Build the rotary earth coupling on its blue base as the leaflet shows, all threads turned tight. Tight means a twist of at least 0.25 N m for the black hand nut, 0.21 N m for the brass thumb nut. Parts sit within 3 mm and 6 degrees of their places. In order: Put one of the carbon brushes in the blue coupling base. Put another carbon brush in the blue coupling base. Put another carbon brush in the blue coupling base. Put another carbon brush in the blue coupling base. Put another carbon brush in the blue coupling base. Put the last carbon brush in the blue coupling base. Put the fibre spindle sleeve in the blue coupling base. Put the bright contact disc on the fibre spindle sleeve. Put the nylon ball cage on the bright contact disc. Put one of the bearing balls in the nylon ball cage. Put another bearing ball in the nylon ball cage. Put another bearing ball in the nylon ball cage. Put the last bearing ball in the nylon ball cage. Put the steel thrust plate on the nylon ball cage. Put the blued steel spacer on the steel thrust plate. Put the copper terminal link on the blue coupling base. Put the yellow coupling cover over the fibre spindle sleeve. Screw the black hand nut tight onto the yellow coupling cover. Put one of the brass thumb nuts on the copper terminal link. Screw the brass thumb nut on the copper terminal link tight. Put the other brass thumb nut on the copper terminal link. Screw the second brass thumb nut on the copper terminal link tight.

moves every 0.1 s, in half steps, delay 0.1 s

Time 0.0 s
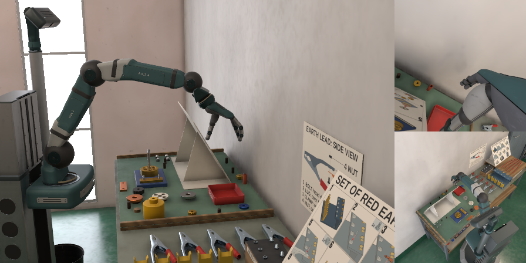C515 R526618675500600499600500495096t515488623i521606624m504606625e408558679

hold
R500498500
R500494500e500494500
R500486500e500486500
R500478500e500478500
R500472500e500472500
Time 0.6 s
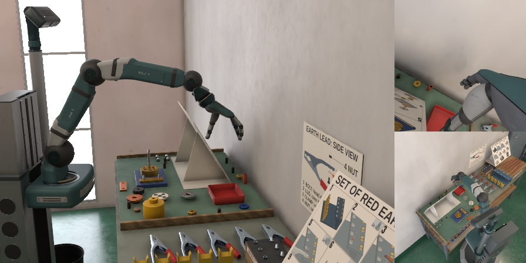C515 R526616675500600499600500495096t515488623i521606624m504606625e408556679

R500466500e500464500
R500460500e500458500
R500454498e500456500
R500448498e500456500
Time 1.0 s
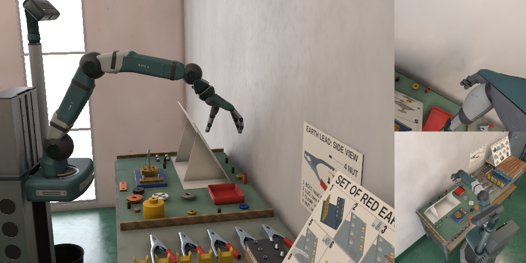C515 R526609675500600499600500495096t515488623i521606624m504606625e408549679

R500448500e500456500
R500450500e500456500
R500458500e500458500
R500460500e500458500
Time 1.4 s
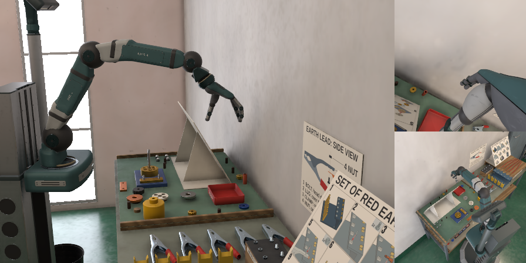C515 R526598675500600499600500495096t515488623i521606624m504606625e408540679

R500460500e500458500
R500456500e500458500
R500458500e500458500
R500458500e500458500
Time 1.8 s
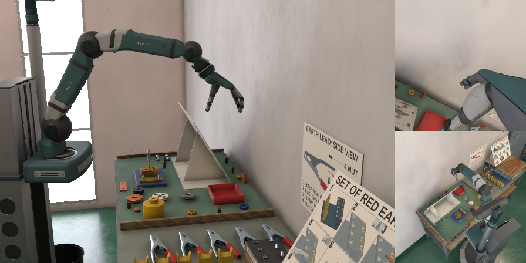C515 R526590675500600499600500495096t515488623i521606624m504606625e408531679

R500458500e500458500
R500460500e500458500
R500458500e500456500
R500454500e500454500
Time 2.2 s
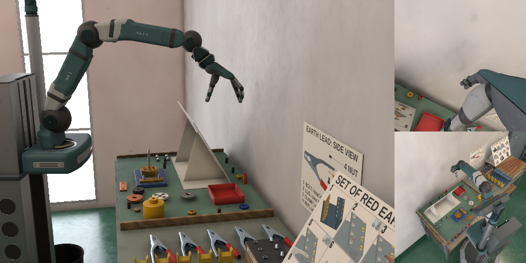C515 R526581675500600499600500495096t515488623i521606624m504606625e408522679

R500454500e500454500
R498454500e500456500
R500456500e500458500
R500458500e500458500
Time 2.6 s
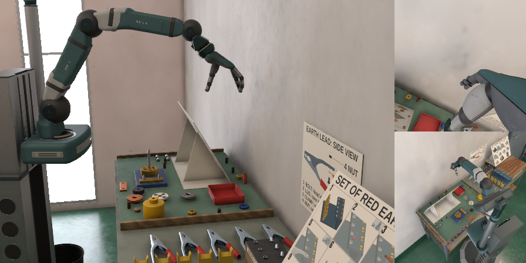C515 R526571675500600499600500495096t515488623i521606624m504606625e408513679

R500460500e500458500
R500460500e500458500
R500458500e500458500
R500456500e500458500
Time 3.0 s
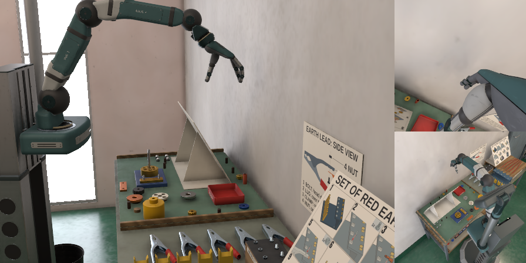C515 R526563675500600499600500495096t515488623i521606624m504606625e408504679

R500458498e500458500
R500460498e500458500
R500458500e500458500
R500458500e500458500
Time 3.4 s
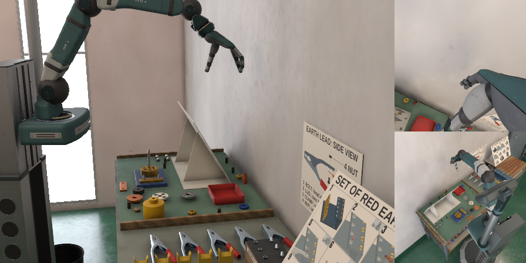C515 R526554675500600499600500495096t515488623i521606624m504606625e408495679

R500458500e500458500
R500458500e500458500
R500458500e500458500
R500460500e500458500
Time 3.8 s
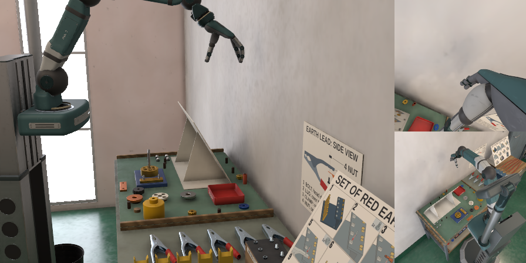C515 R526545675500600499600500495096t515488623i521606624m504606625e408486679

R500458500e500456500
R500454500e500456500
R500456500e500456500
R498456500e500456500
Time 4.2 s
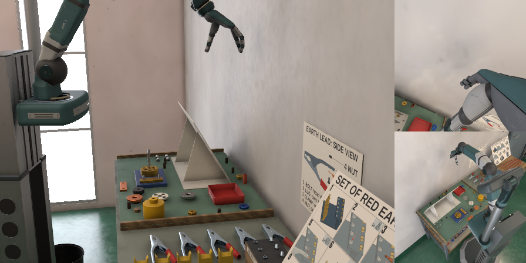C515 R526536675500600499600500495096t515488623i521606624m504606625e408477679

R498456500e500456500
R500456500e500456500
R500462500e502458500
R500470500e502458500
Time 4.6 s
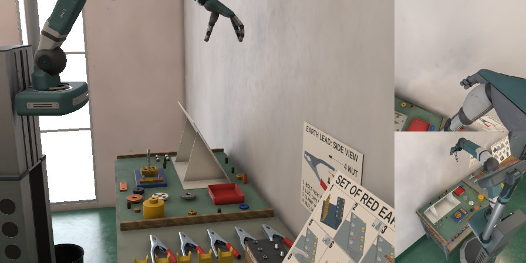C515 R525527675500600499600500495096t515488623i521606624m504606625e408468679

R500478500e500468500
R500482500e500480500
R500490500e500490500
hold
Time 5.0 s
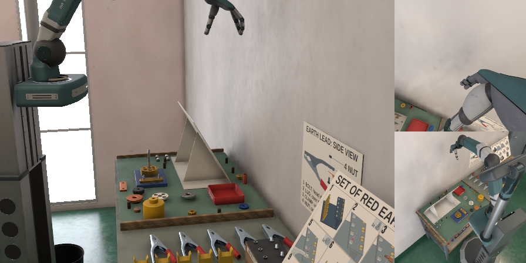C515 R525522675500600499600500495096t515488623i521606624m504606625e408461679

hold
hold
hold
R494508514506506506500
R490522530512512514500
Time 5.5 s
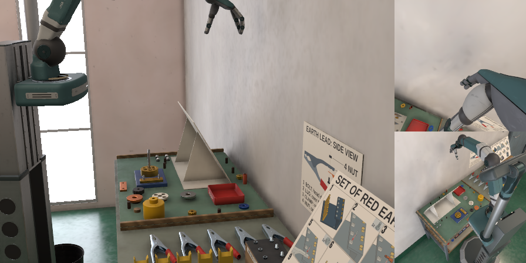C515 R526521675500600499600500495096t515488623i521606624m504606625e408461679

R486532544516518520500
R486536552518522522500
R484538554518524524500
R482538556516524524500
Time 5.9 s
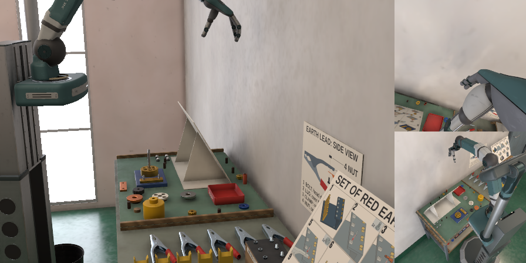C515 R523527684488599511598514484096t515488623i521606624m504606625e412463681

R482540556514524524500
R480542558512524524500
R480544558510524526500
R480544558508526526500
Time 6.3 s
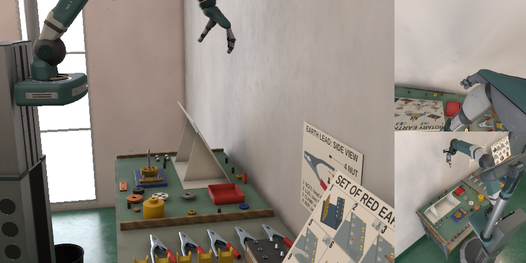C515 R518536696475594525590532470096t515488623i521606624m504606625e417466684

R482546558506526526500
R480546560504526526500
R480548560502526526500
R480550558500526526500
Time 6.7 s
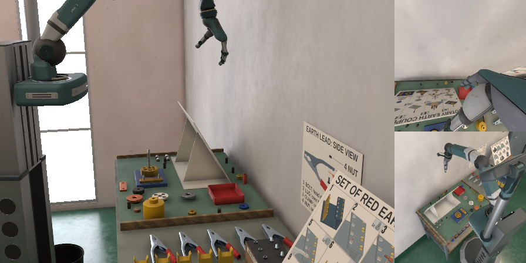C515 R514545708463586536575550456096t515488623i521606624m504606625e423470689

R480554560498526526500
R478554560496526526500
R478554560492526524500
R478556562490526524500
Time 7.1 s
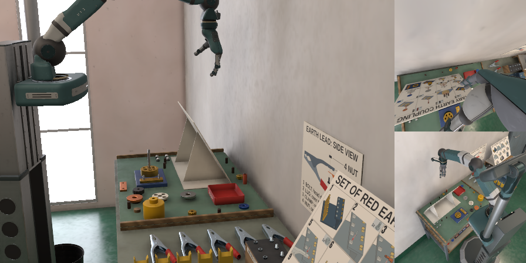C515 R509556721455579542554561443096t515488623i521606624m504606625e429477695

R478558562488526524500
R480560560486526522500
R478560560484526522500
R478556558482524520500
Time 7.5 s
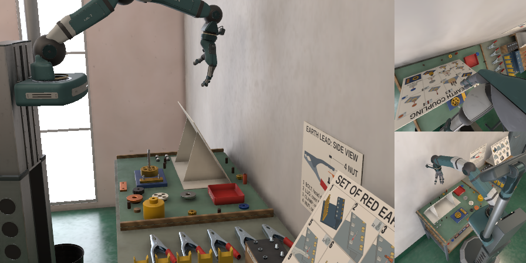C515 R505568735451574545531563429096t515488623i521606624m504606625e436488703

R482550552482520516500
R486542540486514512500
R492524520492508508500
hold
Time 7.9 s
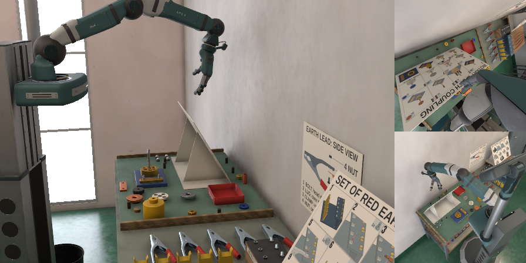C515 R501578746448574543512557419096t515488623i521606624m504606625e441501712

R500498498
hold
R500500500500500500500
hold
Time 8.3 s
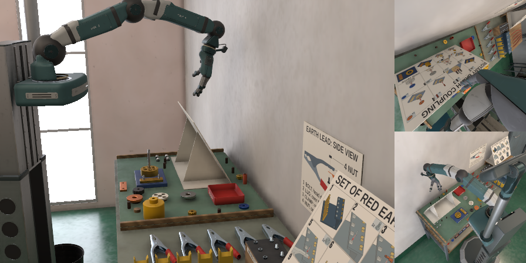C515 R500579747448573543510556418096t515488623i521606624m504606625e442503713

Rm500499500
Ri498500500m500485500
Ri496500500m500453485
Ri495500500m501445465
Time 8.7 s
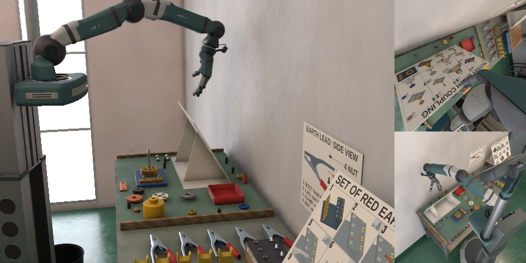C515 R500579747448573543510556418096t515488623i521606624m504603625e442503713

Rm502458453
Ri498500500m502482464
hold
Rm501498494
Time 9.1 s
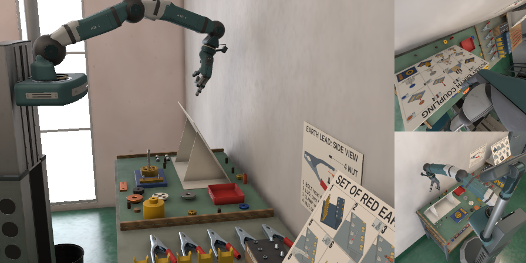C515 R500579747448573543510556418072t515488623i516604624m506545580e442503713

Rm500499498
Rt500511501i499489501
hold
Rt500514501i500486501
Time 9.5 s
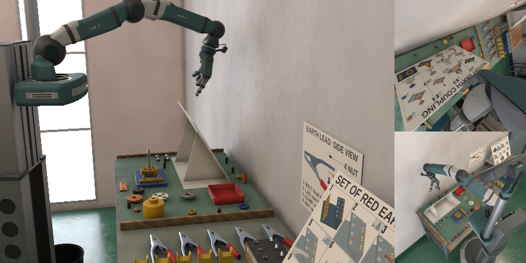C515 R500579747448573543510556418068t515490624i515603625m506543575e442503713

Rt500512500i500487500
Rt500513500i500487500
Rt500513500i500488500
Rt500512500i500488500
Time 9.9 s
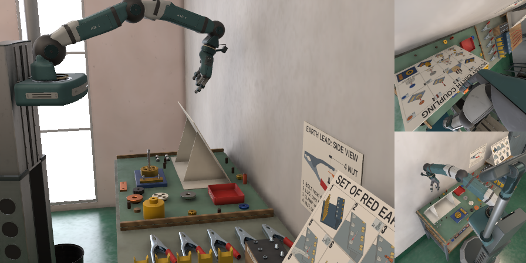C515 R500579747448573543510556418042t515507624i515584625m506543574e442503713

Rt500510500i500488500
Rt500509500i500489500
Rt500509500i500495500
Rt500501500i500499500
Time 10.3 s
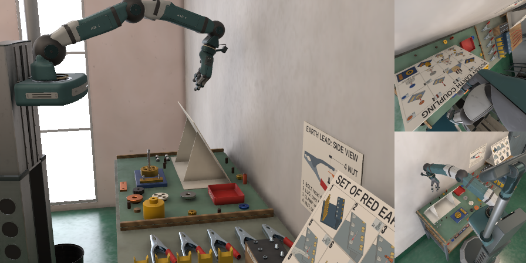C515 R500579747448573543510556418022t515520625i515570625m506543574e442503713

Rt501509498i502488497m500500499
Rt500504500i500497500m500501500
Rt501513497i501488497m500500499
Rt500500501i499504501m500500501
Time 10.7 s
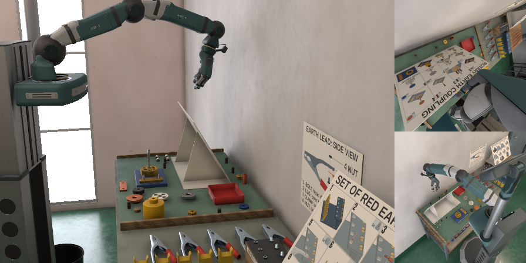C515 R500579747448573543510556418010t516528624i516562624m506543574e442503713

Rt499498501
hold
hold
Rt500499500
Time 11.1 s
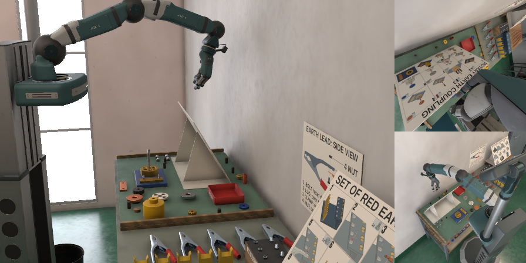C515 R500579747448573543510556418011t515528625i516565625m506544575e442503713

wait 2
R488498496508492490500
R474498490516484478500
R462496488520478472500
R462496488518478472500
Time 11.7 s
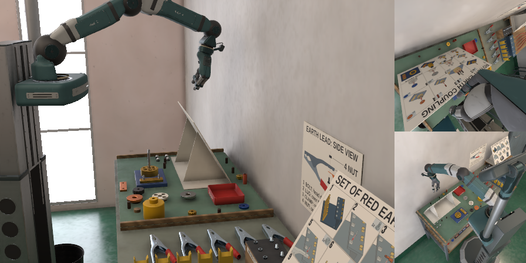C515 R498579746450575544519559422012t515528625i516565625m506544575e438494711

R466498492516478472500
R466498492516478470500
R464498490514478470500
R464498488514478470500
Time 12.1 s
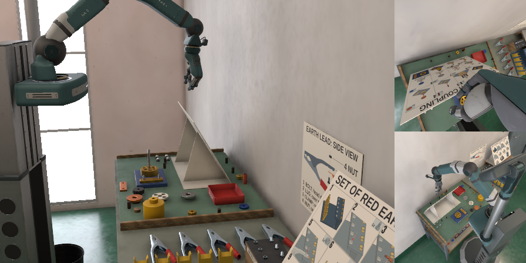C515 R491579744459579546544561434012t515528625i516565625m506544575e425477706

R466498490512478470500
R466498490510478470500
R466498490510478470500
R466500490508478468500
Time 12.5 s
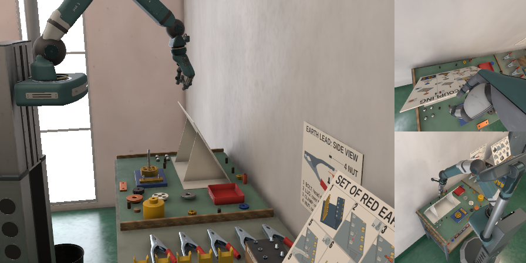C515 R484579742469583547566554448012t515528625i516565625m506544575e414467701

R466500490508478468500
R466500490506478468500
R466498490506480468500
R464500490506480468500
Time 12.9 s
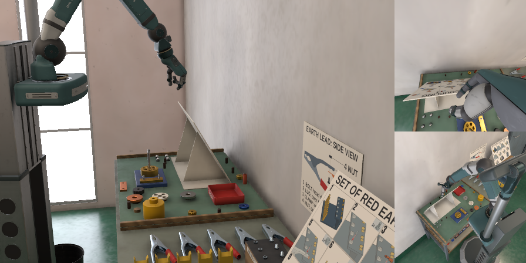C515 R477579740481586548585539463012t515528625i516565625m506544575e405461698

R464506490504480466500
R466516492502480466500
R466536492502482466500
R466558492502484468500
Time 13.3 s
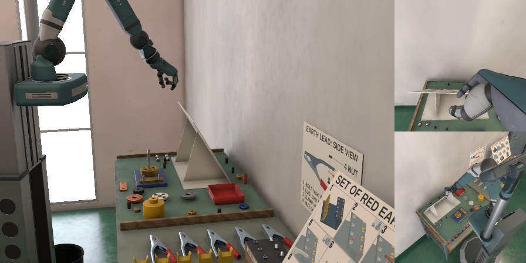C515 R471581738496588548596517477012t515528625i516565625m506544575e400458696

R472584494502486472500
R480604496500490478500
R488614498500494488500
R494614500502498494500
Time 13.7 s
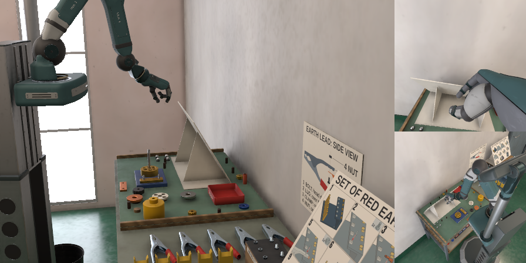C515 R465597737508587549599498488012t515528625i516565625m506544575e415467703

R498614500
R498616498500500498500
R500616498
R500616498
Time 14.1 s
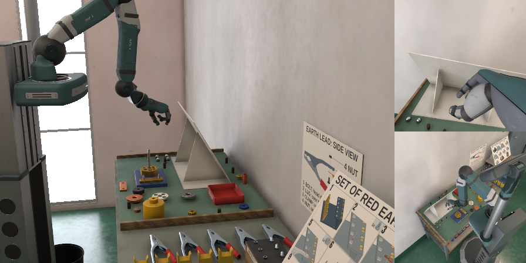C515 R464621737510587549599495489012t515528625i516565625m506544575e434490713

R500614498
R500612498
R500596498
R500576498
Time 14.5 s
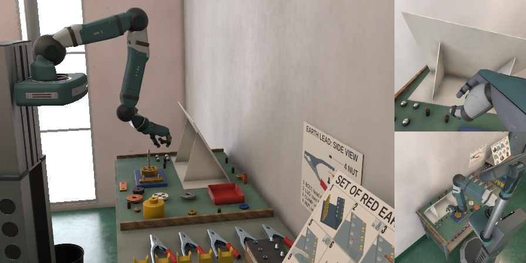C515 R464645737510587549599495489012t515528625i516565625m506544575e444516718

R500542498
hold
hold
hold
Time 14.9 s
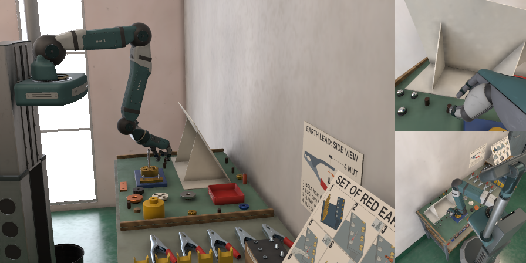C515 R464656737510587549599495489012t515528625i516565625m506544575e446527719

hold
hold
R500502500510506498500
R500504502522514494500
R500506504528516492500
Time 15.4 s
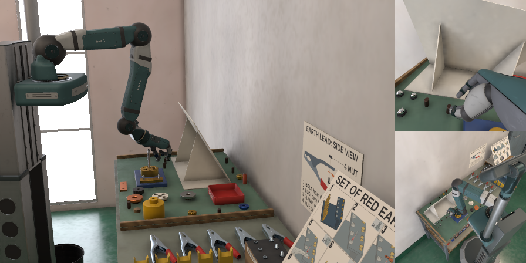C515 R464656737511585551599494487012t515528625i516565625m506544575e446528719

R498506504530516492500
R498508504534516492500
R498512504536516492500
R500516504534514492500
